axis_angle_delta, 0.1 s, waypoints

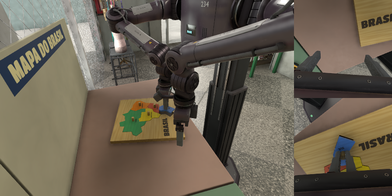R 253 -60 879, 0 0 -100, 68 74 0, 11. L 329 179 942, 0 0 -100, -72 -69 0, 110. Base. Camera 614 534 1382, -34 -77 -54, -89 45 -9

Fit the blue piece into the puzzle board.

right position: 0.0 -0.1 0.0; rotation: -0.46 0.22 -0.86 0.4; gripper: 0.0
left position: 0.0 0.0 0.0; rotation: -0.03 0.41 -0.91 0.3
base: 0.0 0.0 0.0
